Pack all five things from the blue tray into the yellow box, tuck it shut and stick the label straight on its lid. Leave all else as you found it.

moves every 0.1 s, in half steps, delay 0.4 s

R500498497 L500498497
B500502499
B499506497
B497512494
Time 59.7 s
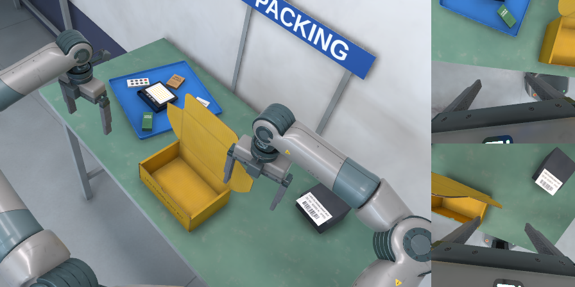C550 R545706379500600500585500448128e607652323 L429716440500600500585500448128e371672382

L498498499 B496519491
B495526487
B495532484
B494537482
B493542480
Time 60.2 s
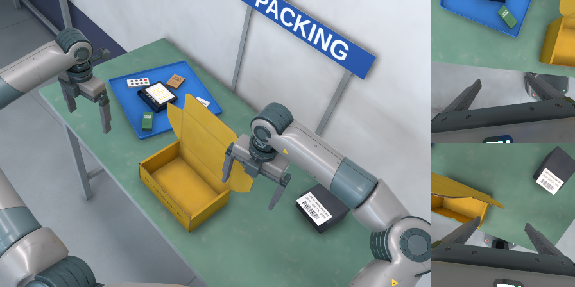C550 R544706380500600500584500446128e605652323 L428716442500600500585500447128e370672384

B492547477
B491552475
B490556473
L500498497 B490559471
B490562469
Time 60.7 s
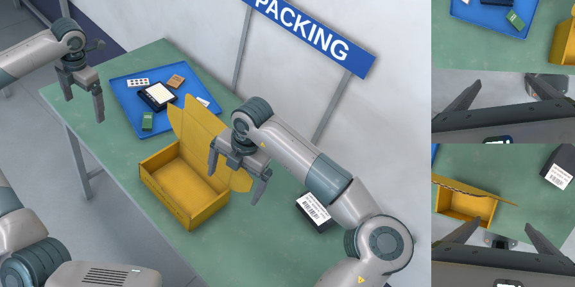C550 R533706384500600500581500441128e591652322 L421716454500600500581500441128e361672398

B490564468
B489566467
B489568467
B489569467
R500498497 B489569466
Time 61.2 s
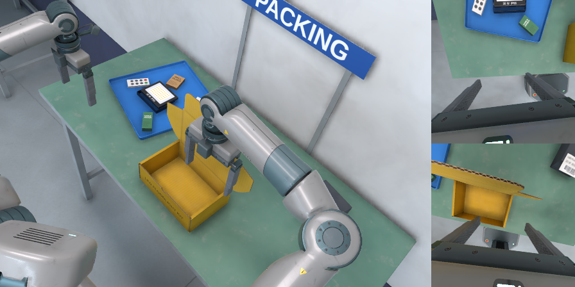C550 R516705391500600500574500433128e569652323 L413716473500600500574500433128e347672423

B489568466
B489567467
B489565468
B489563469
B490561470
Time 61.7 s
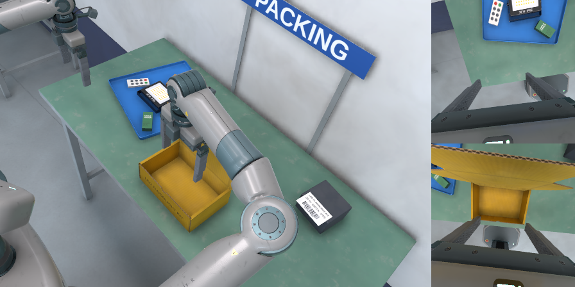C550 R498705402500600500565500424128e541652328 L406716496500600500565500424128e334671455

B491557472
B491553474
B492549476
B492544478
B493539481
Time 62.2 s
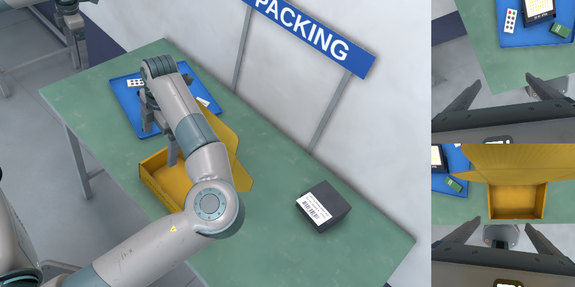C550 R482705414500600500555500417128e516652335 L402716518500600500555500417128e326671486

B494533484
B495527487
B496521489
B497516492
B499509495
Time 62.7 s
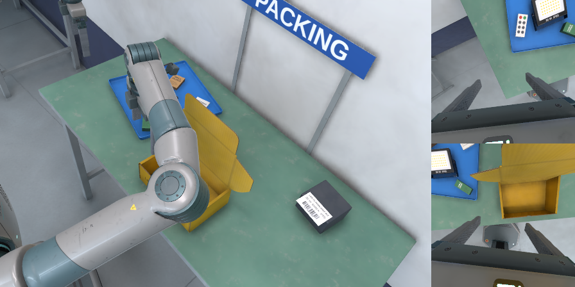C550 R472705423500600500548500412128e499652342 L401716534500600500548500412128e322671510

hold
hold
hold
hold
hold
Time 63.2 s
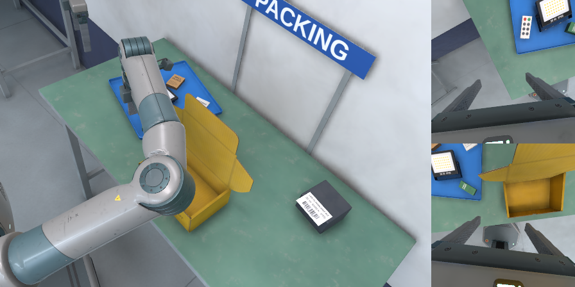C550 R469705427500600500545500411128e492652346 L401716540500600500545500411128e322671520

hold
hold
hold
R497494461500516500474 L527504486500514497500e522502505
R491490424498532499462 L556514474498530496500
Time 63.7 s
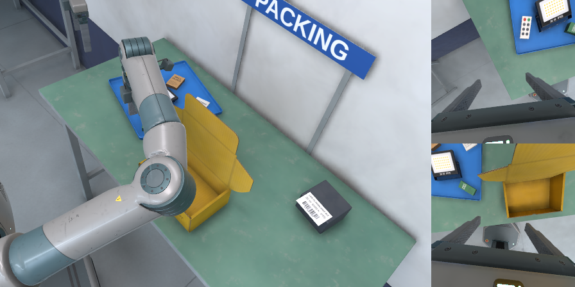C550 R469705427500600500545500411128e492652346 L401716540500600500545500411128e322672520

R489486386500544497500 L588524462498544496500
R489484365500550497487 L607528452500552494500
R487482355500554497500e505470373 L615534448498556493500
R485482351498558499474e498468370 L617538450499560492492
R484482352497560497500e491470366 L617540450499562492500
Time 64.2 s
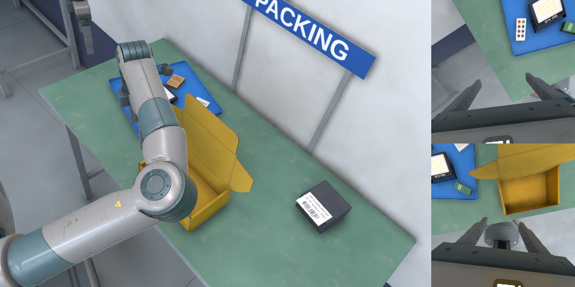C550 R468705420500600499536499407090e493651342 L407718538501600499536499407128e324671520

R484482352497562497487e485474364 L617540450498564490500
R485484351498562496500e478480363 L618540448498566490500
R487482349500564497488e472486358 L619538449498566490500
R485482348498562499500e466492358 L619536449499566492500
R484482350498560499500e460500358 L619534449499564492500
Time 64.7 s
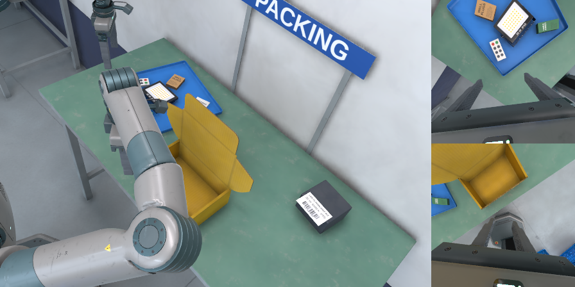C550 R466702391503600499497499400038e494645315 L430726529504600497496497400120e341666521

R485484351497558497500e456508360 L618534448499562492500
R485484354497556497500e452518365 L614536450498558490500
R486484365498554496500e452522375 L597538457499550492500
R486486383498546499500e456526394 L573538467499540492500
R491490421498532499500 L544528479501524493500
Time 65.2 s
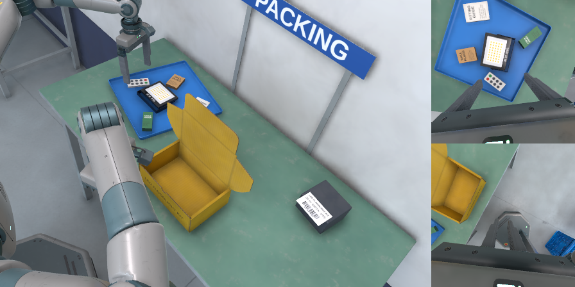C550 R464698361504600497454500411026e488642285 L455734519507600493450497413120e363665520

hold
R496496486 L504504498500504497500
hold
hold
L498498499
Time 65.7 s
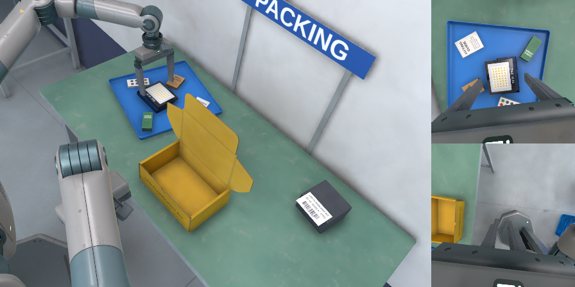C550 R462696337505600496428501430026e479646260 L472741512509599490427499432120e381669516

hold
R498498499
R497496497 L497496497
hold
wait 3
L498522499
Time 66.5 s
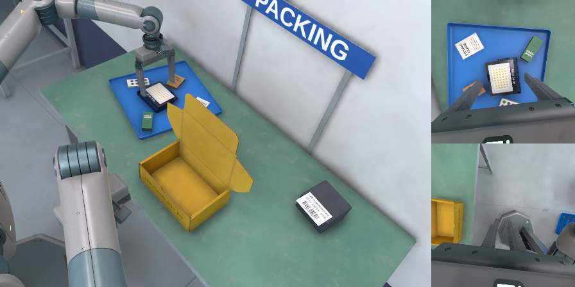C550 R462696336505600495427500431026e478646259 L473742512509599489426500433120e381669516

L498544499500500500497
L498560499
L497558500500500500497e510524503
L498550499
L498538499501500498497
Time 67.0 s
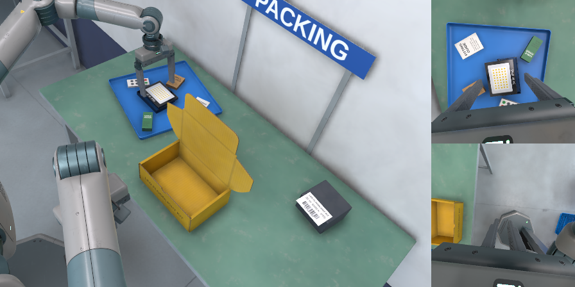C550 R462695336505600495427500431026e478646259 L472743511509599489426500433119e381670517

L498524499
L497512500500500500497
hold
L498500499500500500497
hold
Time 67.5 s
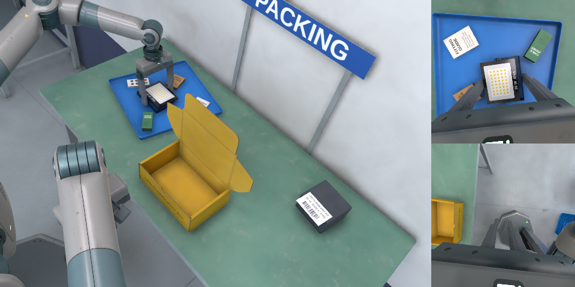C550 R462695336505600495427500431026e478646259 L472754511509599490426500433111e382674518

L498498499500500500497
L500484497
L498462496500498500500
R498498499 L497442479500488500500
L489438451500474503500e495458490
L481444418499458504500
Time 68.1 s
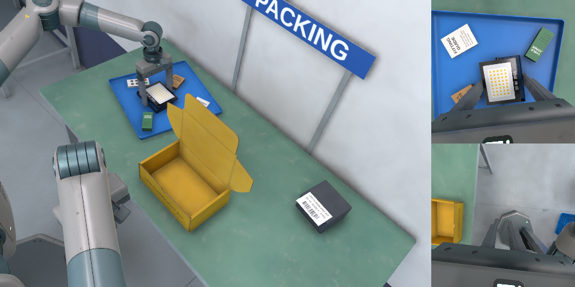C550 R462695336505600495427500431026e478646259 L472755512509599489426500433107e382675518

L473450390499448507500
L466456374499442507500
L464462367499440507500e505444478
L462464363498438506500e513440472
L463466361498438506500e521438466
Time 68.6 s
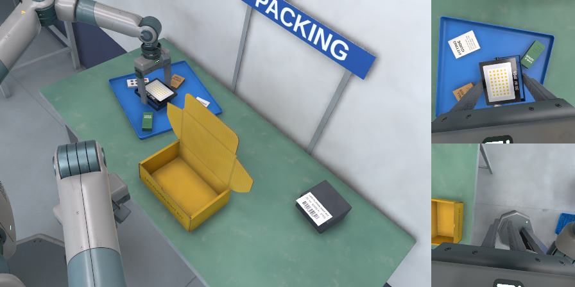C550 R462695336505600495427500431026e478646259 L471746505509599491435499424107e380669517

L465468360498438506500e529438459
L469470361498440506500e540434450
L476472359499440504500e550430438
L483472359502438504500e561428426
L494472359503438503500e570426412
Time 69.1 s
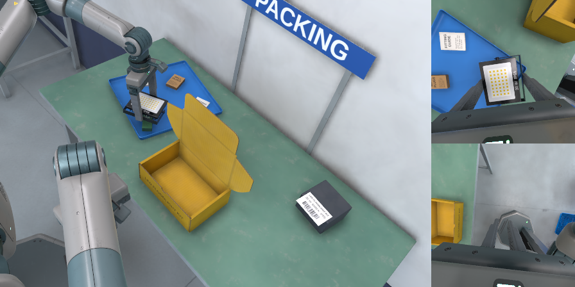C550 R462695336505600495427500431026e478646259 L465739478509599494473497404107e381657512

L507472359502438501500e578428399
L527472363503440500500e583432387
L548474370504444498500e589444376
L572476385505448497500e592460373
L594480402504454495500e591478378
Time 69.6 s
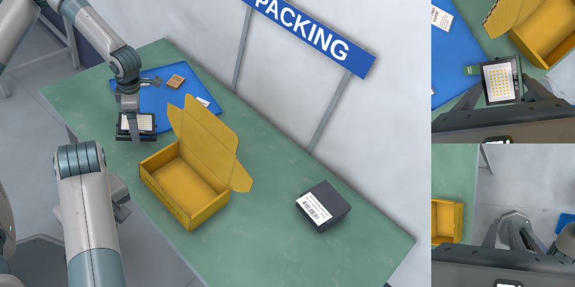C550 R462695336505600495427500431026e478646259 L461733449507600499517497401107e391642499

L611486419502462494500e589498386
L624492438504470493500e588516396
L623502458504478493500e581530414
L607516476504482493500
L576520488502488494500
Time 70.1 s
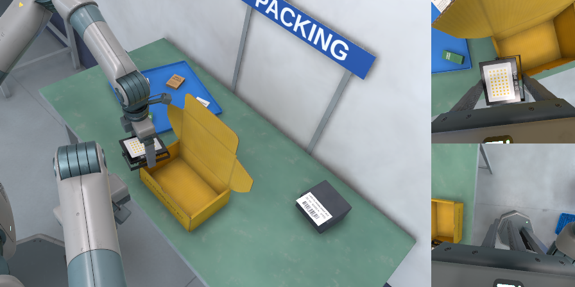C550 R462695336505600495427500431026e478646259 L473729424507600505554501416107e409631474

L542514497
hold
hold
hold
hold
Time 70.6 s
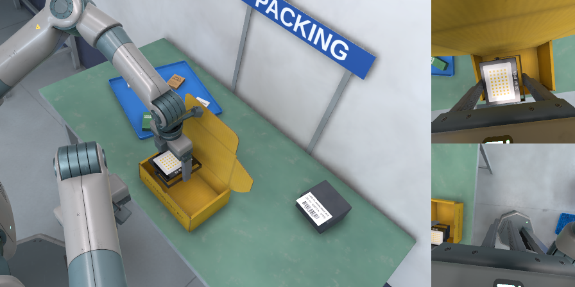C550 R462696336505600495427500431026e478646259 L496730414509599509568501426107e425636457

hold
hold
L496496505
hold
L496498505
hold
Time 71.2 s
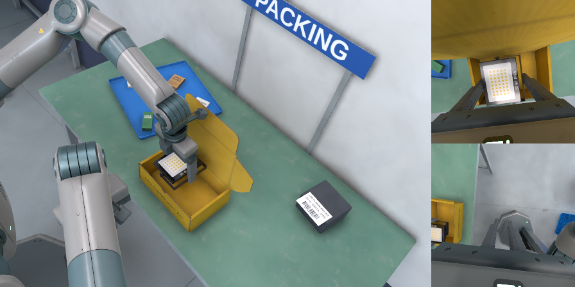C550 R462696336505600495427500431026e478646259 L498731414510599509568500427107e426637456

hold
hold
L499520502
L499546502
L497576503e527534496
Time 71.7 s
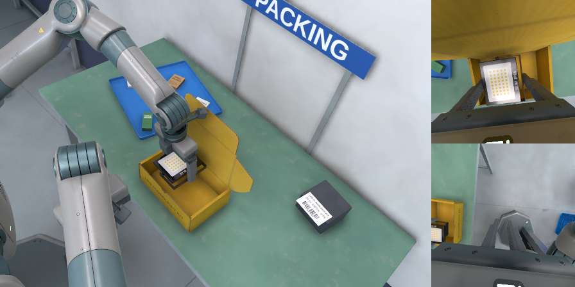C550 R462695336505600495427500431026e478646259 L498732415510599509568500427107e426637457

L497592503
L497588500
L497574500
L497556500
L494542500
L496524499
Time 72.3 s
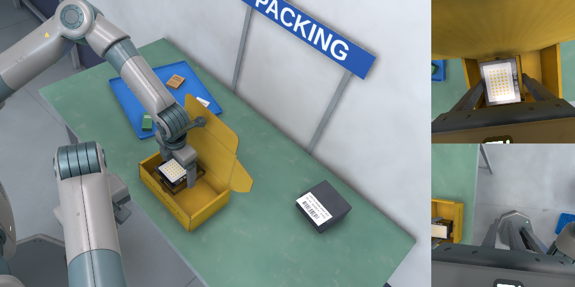C550 R462695336505600495427500431026e478646259 L498742415510599509568500427107e429641457

L497512500500500500510
hold
hold
hold
hold
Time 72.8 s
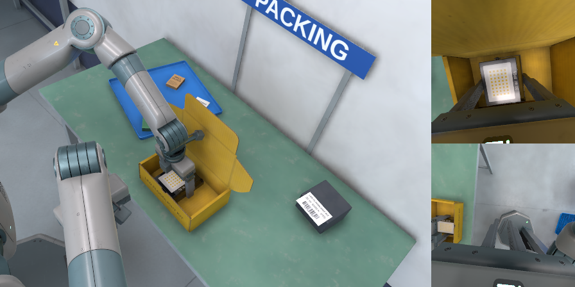C550 R462696336505600495427500431026e478646259 L498755415510599509568500427107e433647457

L497464500e491482495
L497428500
L497394500
L496382502
L486396514500498500500e464454509
L472416526500496500500
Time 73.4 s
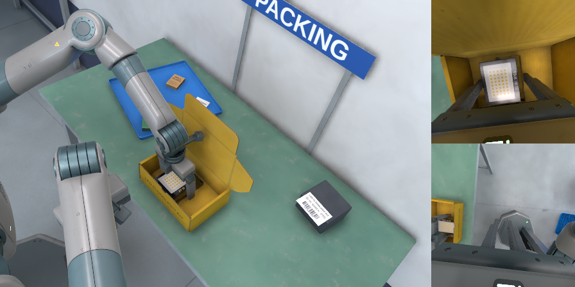C550 R462696336505600495427500431026e478646259 L498755415510599509568500427117e433647457

L447436552500494500500
L428448575500492500500
L414460595500492500500e416462581
L409468607500492500487e410468584
L412476612500490500500e409478585
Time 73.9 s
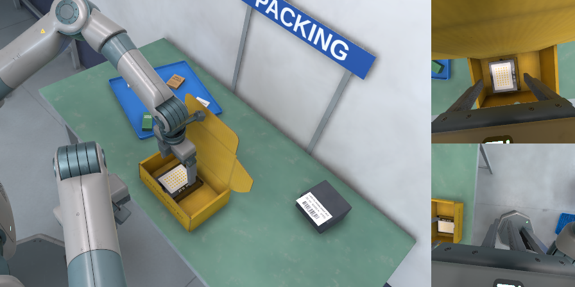C550 R462696336505600495427500431026e478646259 L497734417510599510569500427117e426637458

L419480617500490500500e409490585
L426486624502490501500e413514596
L434490627502490501486e417534603
L443496632502488501500e423546600
L454500637502488501487e427560598
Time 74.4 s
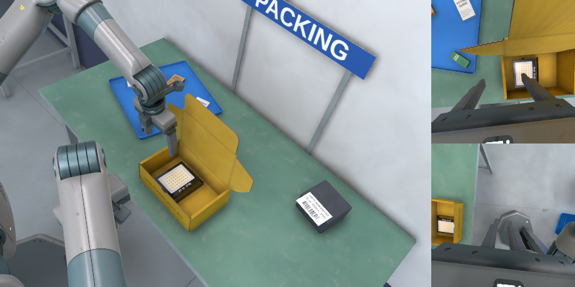C550 R462695336505600495427500431026e478646259 L481726435510599510573499431104e408629474

L466504639502488501500e435562586
L479506642500488500500e445556571
L493512641500488500500e458560562
L506514641500488500486e473564553
L515520639502488501500e491564542
